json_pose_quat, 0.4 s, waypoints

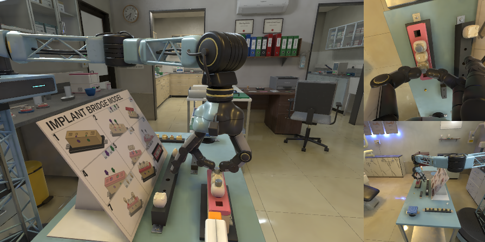R 897 -39 965, 0 0 -100, -99 10 0, 9, tips 0 -19 157, 30 103 173, 0 14 159, -30 103 172. Camera 916 -481 1224, -23 93 -29, 97 23 -1
{"arm": {"position": [0.897, -0.039, 0.965], "rotation": [0.001, -0.670, 0.742, -0.002], "gripper": 0.009, "thumb": [0.000, -0.019, 0.157], "index": [0.030, 0.103, 0.173], "middle": [0.000, 0.014, 0.159], "ring": [-0.030, 0.103, 0.172]}}

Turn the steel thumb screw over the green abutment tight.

{"arm": {"position": [0.898, -0.040, 0.964], "rotation": [0.001, -0.795, 0.607, -0.001], "gripper": 0.016, "thumb": [0.000, -0.022, 0.157], "index": [0.030, 0.102, 0.173], "middle": [0.000, 0.017, 0.159], "ring": [-0.030, 0.103, 0.173]}}
